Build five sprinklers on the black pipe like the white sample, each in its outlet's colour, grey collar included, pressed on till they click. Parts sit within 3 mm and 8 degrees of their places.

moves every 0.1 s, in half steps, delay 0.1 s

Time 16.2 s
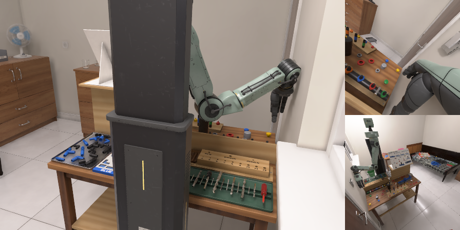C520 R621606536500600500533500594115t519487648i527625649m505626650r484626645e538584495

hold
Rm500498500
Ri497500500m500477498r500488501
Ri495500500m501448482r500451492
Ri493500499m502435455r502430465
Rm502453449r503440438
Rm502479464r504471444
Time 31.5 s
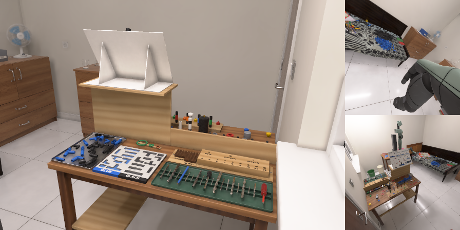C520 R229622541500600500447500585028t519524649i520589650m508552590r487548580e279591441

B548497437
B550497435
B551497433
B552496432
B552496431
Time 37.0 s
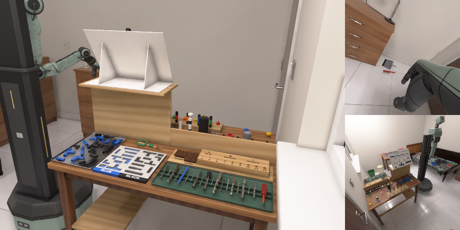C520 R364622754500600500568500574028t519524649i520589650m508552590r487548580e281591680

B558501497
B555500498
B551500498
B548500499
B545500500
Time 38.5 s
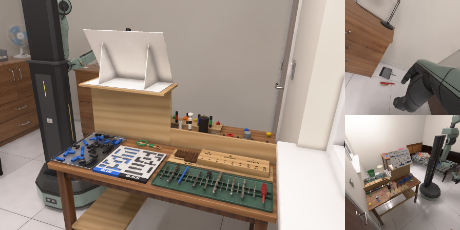C520 R383622812500600500568500573028t519524649i520589650m508552590r487548580e300591738

hold
hold
B500500500
B501500499
B503500495
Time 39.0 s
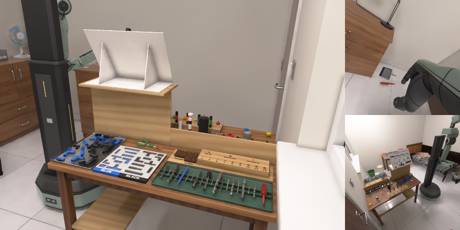C520 R383622812500600500568500573028t519524649i520589650m508552590r487548580e300591738

B506500491
B510500486
B514500481
B517500476
B519499472
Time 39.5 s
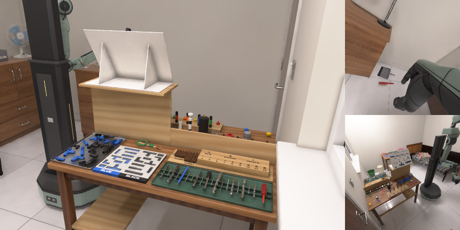C520 R389622813500600500572500570028t519524649i520589650m508552590r487548580e303591744

B522499469
R501500498 B525499466
B528499462
B530499458
B533499455
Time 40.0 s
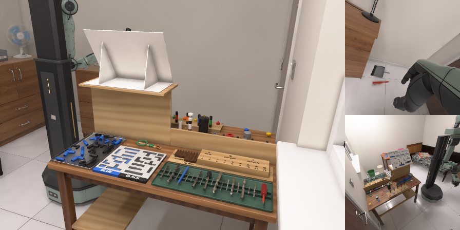C520 R403622812500600500579500561028t519524649i520589650m508552590r487548580e309591754

B536498451
B538498447
B540498446
B542498444
B544497440
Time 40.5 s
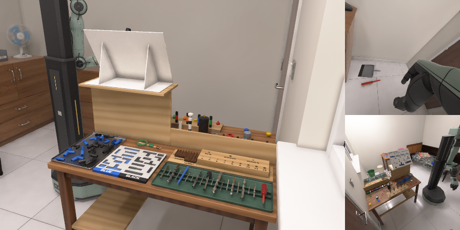C520 R429622809500600500590500543028t519524649i520589650m508552590r487548580e326591774

B545497438
B546497438
B547497436
B549497434
B550496433
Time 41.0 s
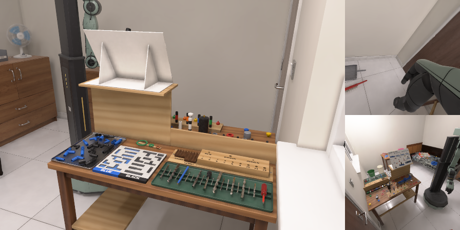C520 R456622799500600500598500519028t519524649i520589650m508552590r487548580e349591789

B550496432
B550496433
B551496433
B551496432
B551496432
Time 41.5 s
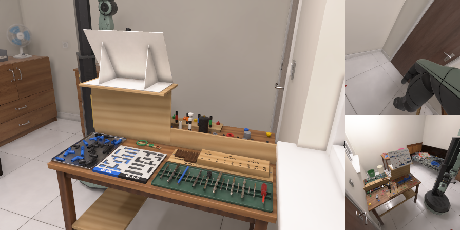C520 R481622782500600500600500494028t519524649i520589650m508552590r487548580e371591798

B550496433
B549496434
B548496435
R499500498 B547497437
B546497440
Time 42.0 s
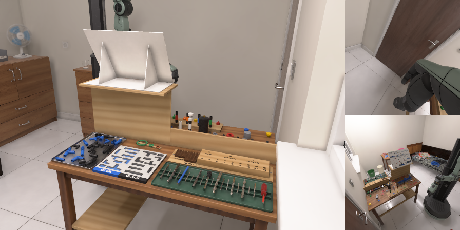C520 R503622754500600500594500466028t519524649i520589650m508552590r487548580e406591802

B545497440
B543497441
B541497444
B539497448
B537498452
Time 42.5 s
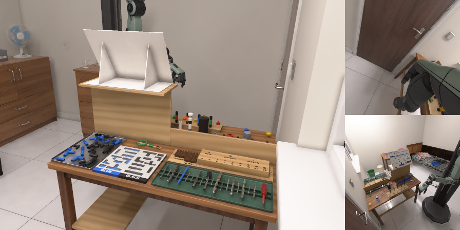C520 R514622731500600500585500447028t519524649i520589650m508552590r487548580e426591799

B535498456
B533498458
B530498462
B527499467
B524499471
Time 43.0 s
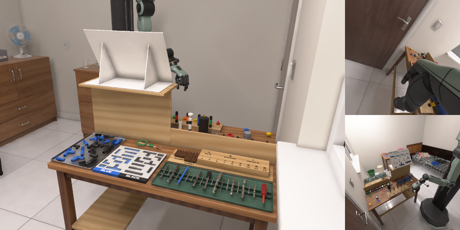C520 R519622709500600500573500432028t519524649i520589650m508552590r487548580e446591792

R499498502 B522499474
B519499477
B516499481
R500500500 B512499484
B509499488
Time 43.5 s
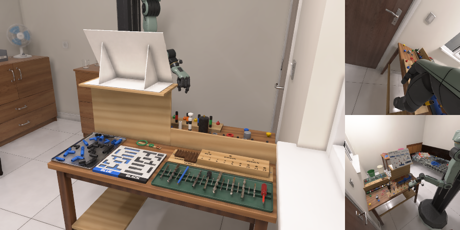C520 R521622696500600500565500424028t519524649i520589650m508552590r487548580e456591787

B506499492
B503499495
R501500502 B503499498
B508499500
B516499503
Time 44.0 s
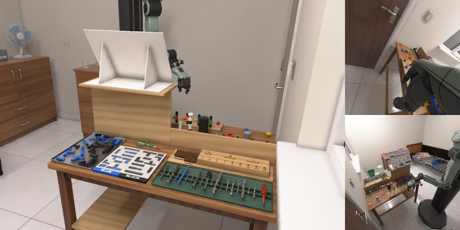C520 R522622693500600500564500423028t519524649i520589650m508552590r487548580e460591785

B524500508
R505502496 B531500514
B538501518
B545501520
B550501520
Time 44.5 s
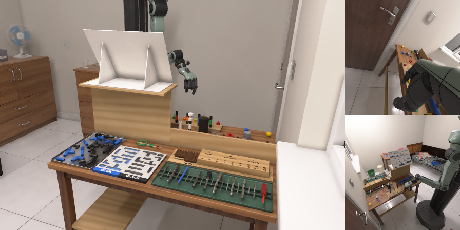C520 R538622687500600500565500424028t519524649i520589650m508552590r487548580e477591777

B554502520
B557502521
B560502519
B561503519
B561503519
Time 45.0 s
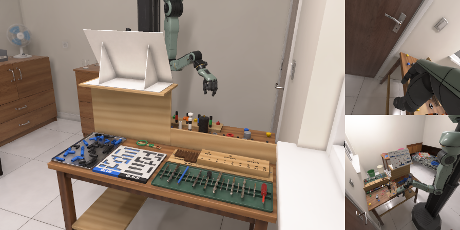C520 R573622679500600500569500428028t519524649i520589650m508552590r487548580e507591765

B561503516
B559502513
B556502512
B552502511
B547502510
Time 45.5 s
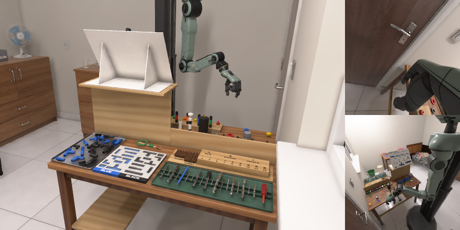C520 R609622674500600500574500432028t519524649i520589650m508552590r487548580e537591756

B541502507
B535502505
B529501503
B521501501
B513501501
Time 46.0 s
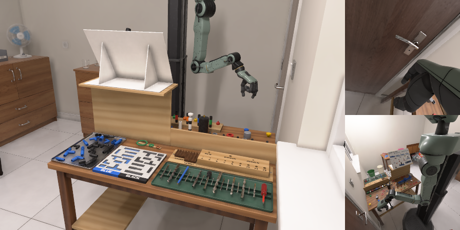C520 R630622671500600500576500435028t519524649i520589650m508552590r487548580e553591751

hold
B500501498
B500501494
B501501488
B502501480
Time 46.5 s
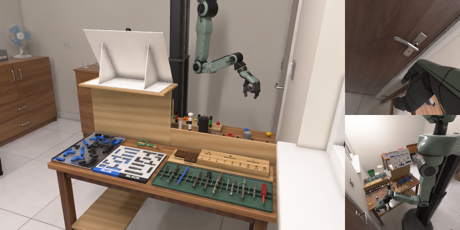C520 R631621669500600500575500433028t519524649i520589650m508552590r487548580e556591750

B502501473
B503501467
R498500499 B503501462
R498500499 B503501457
B504501452
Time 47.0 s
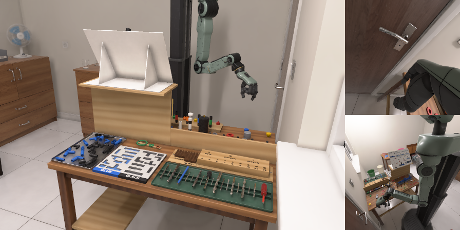C520 R622622658500600500566500425028t519524649i520589650m508552590r487548580e557591748

B505501448
B505501443
B505501440
B505501437
B506501435
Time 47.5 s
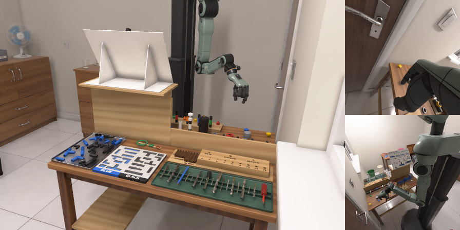C520 R606622644500600500551500414028t519524649i520589650m508552590r487548580e559591744

B506501432
B506501430
B506501430
B506501430
B506501430
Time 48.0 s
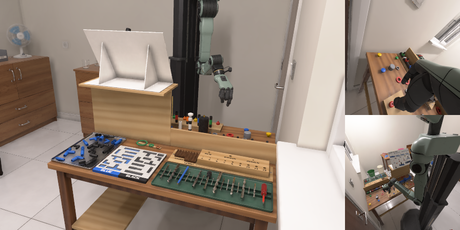C520 R577622629500600500525500403028t519524649i520589650m508552590r487548580e560591738

B507501430
B507501432
B506501433
B505501436
B506501440
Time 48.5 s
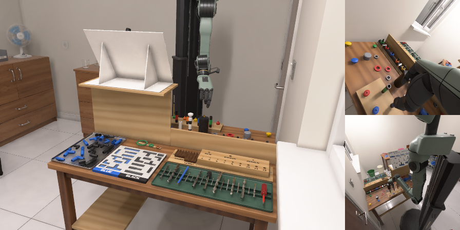C520 R551622623500600500502500400028t519524649i520589650m508552590r487548580e559591734

B506501445
B505501448
B504501452
B504502458
B504502464
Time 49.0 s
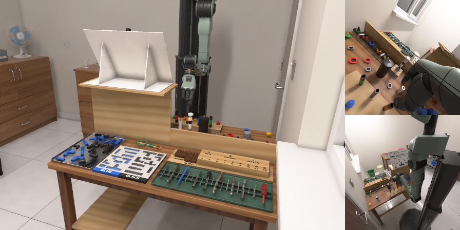C520 R526622623500600500480500402028t519524649i520589650m508552590r487548580e558591730

B504502470
R502500499 B503502476
B503502482
R502500499 B503502489
B502502495
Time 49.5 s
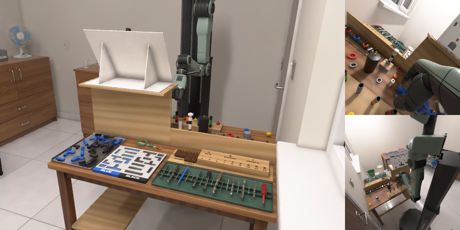C520 R515622625500600500471500404028t519524649i520589650m508552590r487548580e557591728

hold
hold
B500500500
hold
R500498500
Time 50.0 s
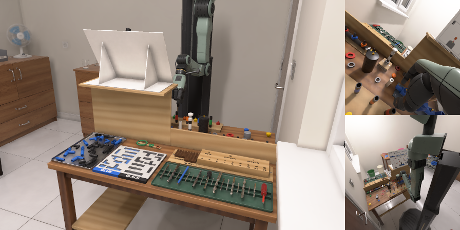C520 R514622625500600500470500405028t519524649i520589650m508552590r487548580e557591728

Re499512496
Re496522493
Re495526491
Re495528489
Re494532487
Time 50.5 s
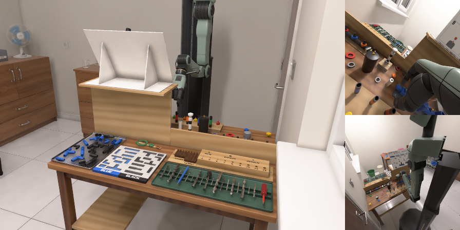C520 R514622625500600500470500405028t519524649i520589650m508552590r487548580e556596726

Re492534486
R500498500e491538482
Re490540480
Re490540478
Re488540479
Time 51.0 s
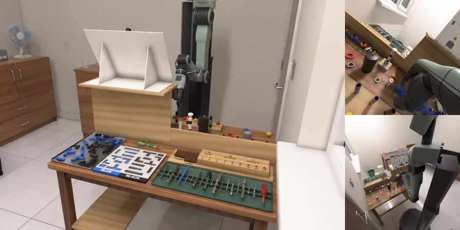C520 R514622625500600500470500405028t519524649i520589650m508552590r487548580e554607722

Re487540477
Re487540475
Re486540473
Re485540471
Re483538470
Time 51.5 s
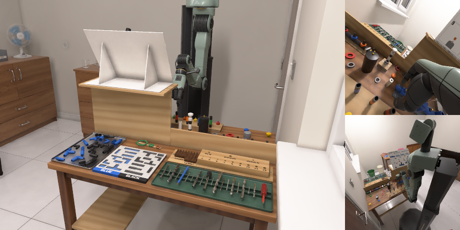C520 R514622625500600500470500405028t519524649i520589650m508552590r487548580e551616717

Re483536470
Re486532473
R500500500e487526477
R500502500e491520482
Re492514486
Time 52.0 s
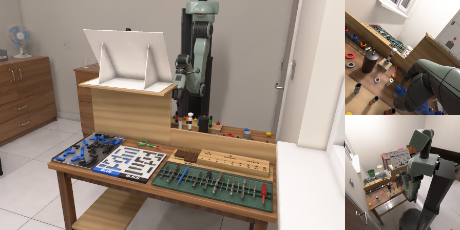C520 R514622625500600500470500405028t519524649i520589650m508552590r487548580e547625709

hold
hold
Re499504496
hold
hold
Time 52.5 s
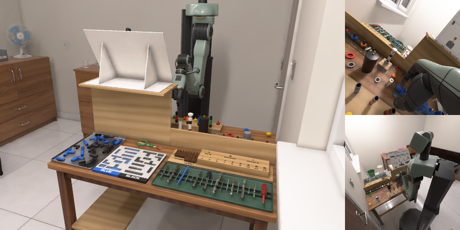C520 R514622625500600500470500405028t519524649i520589650m508552590r487548580e546628707

hold
hold
R505502494500488500500
R510506485500474500500
R519524474500470500500
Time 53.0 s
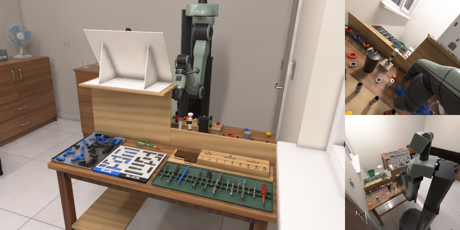C520 R515622624500600500480500402028t519524649i520589650m508552590r487548580e545627706

R527546465500468500500
R532562460499466498500
R535568457499466498500
R537570454498464501500
R535570455498464501500
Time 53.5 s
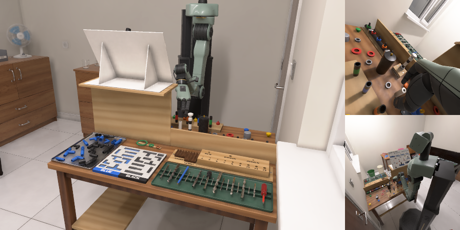C520 R523636614500600501509501400028t519524649i520589650m508552590r487548580e546627707

R531562462498466499500
R525550470498468499500
R513536482498470499500
R506524492499472498500
R501512498500484500500
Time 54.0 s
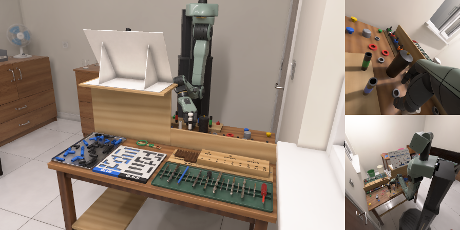C520 R529651605500600500542500409028t519524649i520589650m508552590r487548580e545627703

hold
hold
hold
R500516500t500505500i500496500
R499530498t500507500i500495500
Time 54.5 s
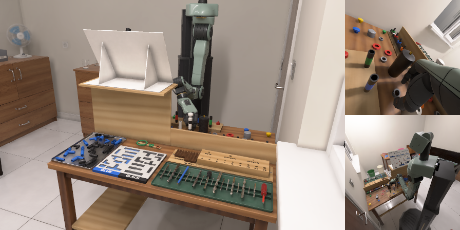C520 R529653605500600500543500410027t519524649i520588650m508552589r487548580e545627703

R499532498i500495500
R500524500t500506500i500494500
R500514500t500506500i500494500
Rt500506500i501494500
R498502501t500506500i501494500
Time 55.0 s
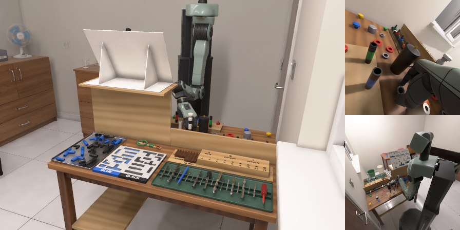C520 R529658605500600500543500410014t520533649i520581650m508552589r487548580e545627704

Rt500506500i501493500
Rt500502499i500498499
Rt500506498i500494498m500500499r500500499
Rt500510497i501490497m500500496r500500496
Rt501513497i502487497
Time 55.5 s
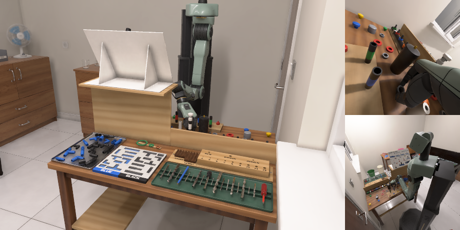C520 R529658605500600500543500410010t520537649i520578650m508552589r487548579e545627704

R500500500t501512497m500500496r500500496
R500488500500502500500m500500496r500500497
R500470500500506500500m500500496r500500497
R502444499500512500500m500500496r500500497
R503422497500516500500m500500496r500501497
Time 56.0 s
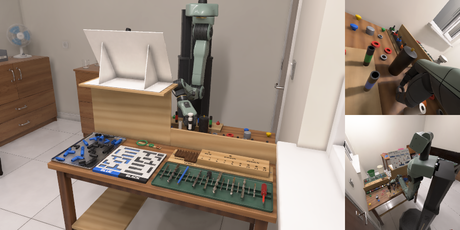C520 R529651605500600500539500408008t519538649i521578650m508553582r487548573e545627704

R506408492500512500500
R510404485m500500497r500501497
R518408470502502499500m500501497r500501497
R529418454502504499500
R540440436502506499500
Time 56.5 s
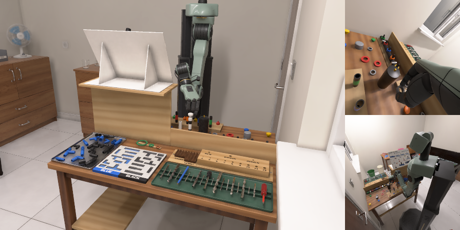C520 R533628600500600500532500405009t519538649i521578650m508553577r487550569e542624693

R549462424502508499500m500501499r500502499
R559488423500510500500
R567508429498508501500
R573522435498506501500
R576530439498506499500
